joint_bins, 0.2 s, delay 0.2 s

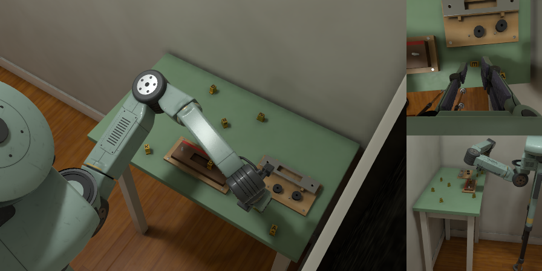R joints -16 109 80 118 88 96 -107, 595 -290 72, 35 3 -94, 8 -100 -1, 30. Torso joints 610. Base. Camera 104 -564 1195, 40 39 -83, 68 -73 -2

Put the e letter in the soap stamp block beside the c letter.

128 128 128 128 128 128 128 63 128 128 128 128
